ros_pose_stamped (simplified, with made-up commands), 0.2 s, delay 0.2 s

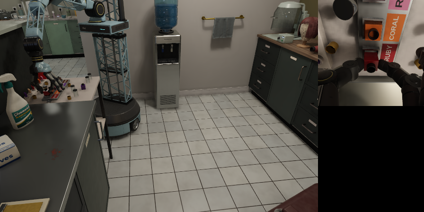R 917 233 920, 14 14 -98, -52 85 5, 21, tips 0 -24 175, 30 95 177, 0 21 177, -30 94 176. Base. Camera 1719 1396 1486, -78 -37 -50, -41 91 -2
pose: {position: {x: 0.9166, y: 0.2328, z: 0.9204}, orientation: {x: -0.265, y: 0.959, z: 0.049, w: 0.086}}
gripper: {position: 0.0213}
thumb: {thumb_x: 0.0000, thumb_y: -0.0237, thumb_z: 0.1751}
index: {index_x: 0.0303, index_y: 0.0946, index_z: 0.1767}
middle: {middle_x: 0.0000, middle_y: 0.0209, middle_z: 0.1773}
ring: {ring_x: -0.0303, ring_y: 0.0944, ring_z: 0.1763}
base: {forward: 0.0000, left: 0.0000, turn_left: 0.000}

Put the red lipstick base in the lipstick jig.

pose: {position: {x: 0.9159, y: 0.2324, z: 0.9118}, orientation: {x: -0.265, y: 0.959, z: 0.048, w: 0.086}}
gripper: {position: 0.0060}
thumb: {thumb_x: 0.0000, thumb_y: -0.0107, thumb_z: 0.1701}
index: {index_x: 0.0303, index_y: 0.0945, index_z: 0.1768}
middle: {middle_x: 0.0000, middle_y: 0.0009, middle_z: 0.1693}
ring: {ring_x: -0.0303, ring_y: 0.0940, ring_z: 0.1764}
